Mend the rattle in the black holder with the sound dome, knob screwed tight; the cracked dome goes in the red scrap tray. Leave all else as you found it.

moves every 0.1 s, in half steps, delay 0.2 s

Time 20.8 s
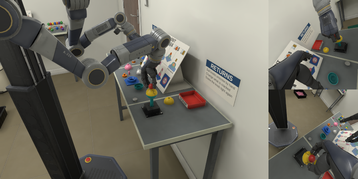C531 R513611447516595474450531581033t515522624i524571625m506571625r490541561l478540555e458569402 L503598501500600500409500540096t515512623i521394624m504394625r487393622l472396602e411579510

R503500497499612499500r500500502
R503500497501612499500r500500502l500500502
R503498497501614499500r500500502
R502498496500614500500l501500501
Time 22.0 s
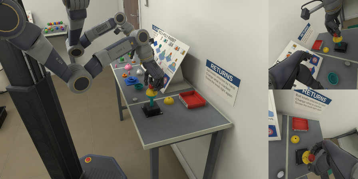C531 R513611446473595516581531451033t515522624i524571625m506571625r490540566l479539560e441576409 L503598501500600500409500540096t515512623i521394624m504394625r487393622l472396602e411579510

R492498497500614500500
R492500497500614500500
R490500498500610500500
R493498498499588501500
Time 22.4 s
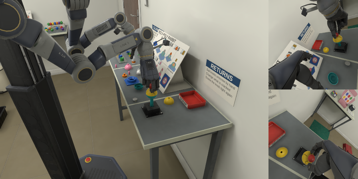C531 R513611446495595531516531406033t515522624i524571625m506571625r490540566l479539560e444570417 L503598501500600500409500540096t515512623i521394624m504394625r487393622l472396602e411579510

R494498500499560501500
R497498497500532500500
R497498497
hold
